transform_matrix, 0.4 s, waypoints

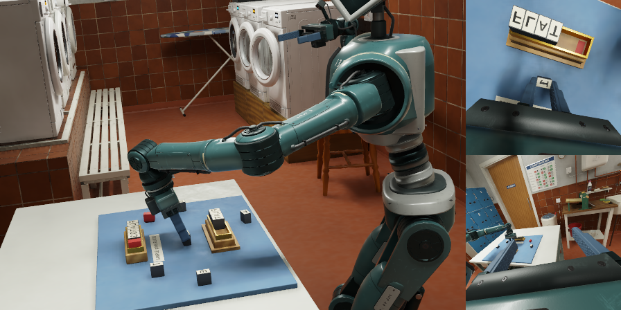R 295 -355 407, 78 61 -9, 62 -79 0, 110. L 481 318 42, -28 -15 -95, -46 89 0, 27. Base. Camera 21 1641 617, 23 -93 -27, -97 -22 -8
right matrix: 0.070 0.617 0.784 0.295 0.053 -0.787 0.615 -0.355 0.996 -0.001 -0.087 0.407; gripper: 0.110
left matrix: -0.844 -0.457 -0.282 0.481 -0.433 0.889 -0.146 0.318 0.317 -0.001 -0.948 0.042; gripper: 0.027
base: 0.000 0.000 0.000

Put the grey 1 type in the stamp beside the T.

right matrix: 0.069 0.617 0.784 0.295 0.053 -0.787 0.615 -0.355 0.996 -0.001 -0.087 0.407
left matrix: -0.759 -0.602 -0.248 0.478 -0.572 0.798 -0.189 0.317 0.312 -0.001 -0.950 0.084; gripper: 0.001
